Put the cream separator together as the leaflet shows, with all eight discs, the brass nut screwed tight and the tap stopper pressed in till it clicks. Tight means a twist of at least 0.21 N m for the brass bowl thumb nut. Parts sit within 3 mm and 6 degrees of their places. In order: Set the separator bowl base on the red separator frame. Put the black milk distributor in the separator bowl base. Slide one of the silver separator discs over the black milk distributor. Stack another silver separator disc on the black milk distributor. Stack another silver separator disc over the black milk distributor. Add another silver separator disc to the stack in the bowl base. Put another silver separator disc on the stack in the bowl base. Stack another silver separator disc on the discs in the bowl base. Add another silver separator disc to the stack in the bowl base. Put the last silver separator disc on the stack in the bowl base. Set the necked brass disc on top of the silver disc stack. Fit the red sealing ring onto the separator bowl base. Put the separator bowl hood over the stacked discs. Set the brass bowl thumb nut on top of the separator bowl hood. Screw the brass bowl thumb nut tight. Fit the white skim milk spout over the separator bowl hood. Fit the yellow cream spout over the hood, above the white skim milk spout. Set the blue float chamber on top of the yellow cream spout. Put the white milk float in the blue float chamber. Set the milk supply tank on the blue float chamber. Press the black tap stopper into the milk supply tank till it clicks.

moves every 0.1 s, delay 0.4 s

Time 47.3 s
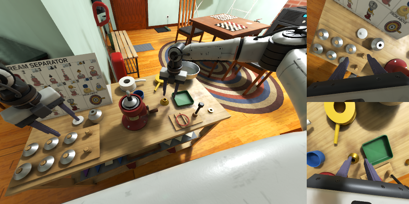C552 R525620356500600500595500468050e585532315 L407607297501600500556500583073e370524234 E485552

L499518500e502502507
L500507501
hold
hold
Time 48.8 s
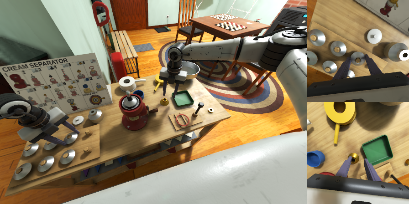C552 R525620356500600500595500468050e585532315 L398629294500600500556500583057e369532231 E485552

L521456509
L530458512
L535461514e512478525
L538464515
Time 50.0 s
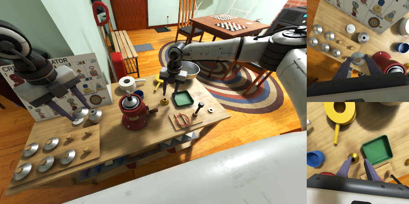C552 R525620356500600500595500468050e585532315 L432586307500600500556500583057e384512253 E485552

L547483519
L548488519
L540497516
L528508511
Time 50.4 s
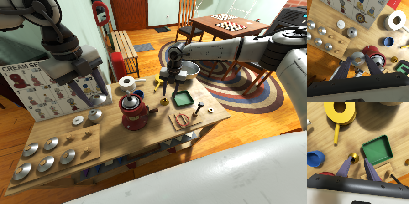C552 R525620356500600500595500468050e585532315 L452575315500600499556501583057e400505266 E485552

L515511507
L505506503
hold
hold
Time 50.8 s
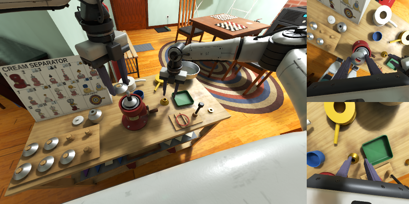C552 R525620356500600500595500468050e585532315 L470571322499600499556501583057e413504274 E485552

L499507500
L500515500
L500522500e498506502
L500526500e498509503
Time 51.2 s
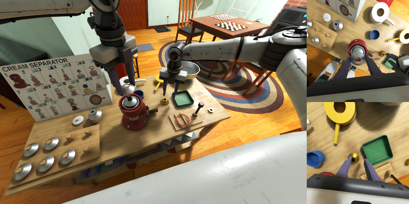C552 R525620356500600500595500468050e585532315 L474574323500600500556500583057e416505276 E485552

L500528500e498511503
L500527500
L500521500
L500514500
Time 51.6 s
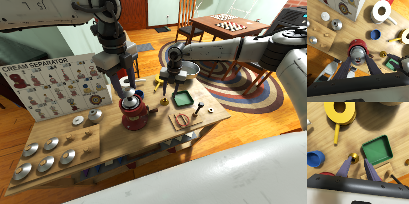C552 R525620356500600500595500468050e585532315 L474580323500600500556500583057e415508277 E485552

L500507500
hold
hold
L499502500500500500516
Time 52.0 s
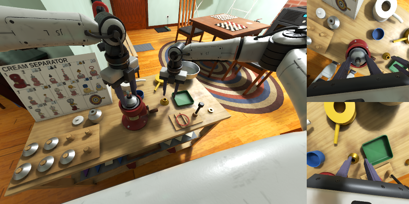C552 R525620356500600500595500468050e585532315 L474592323500600500556500583057e415513278 E485552

hold
hold
hold
L500501500
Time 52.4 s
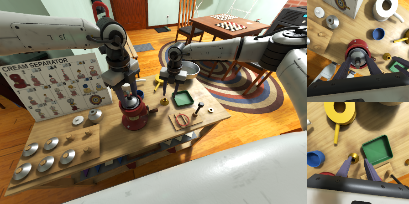C552 R525620356500600500595500468050e585532315 L474593323500600500556500583057e415513279 E485552

hold
L500492500
L499479500
L497465498
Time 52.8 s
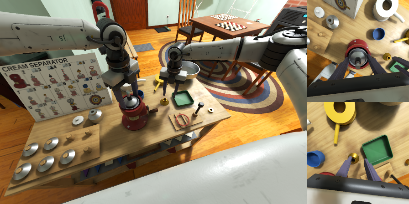C552 R525620356500600500595500468050e585532315 L474594323500600500556500583073e415513278 E485552

L495454496
L487453490
L476459482e479479479
L467473475e469485474
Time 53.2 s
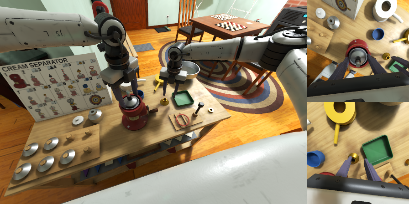C552 R525620356500600500595500468050e585532315 L474589323500600500556500583073e415511278 E485552

L461489470e461495471
L458504468e459504469
L458515469e460510468
L459523470e463514468
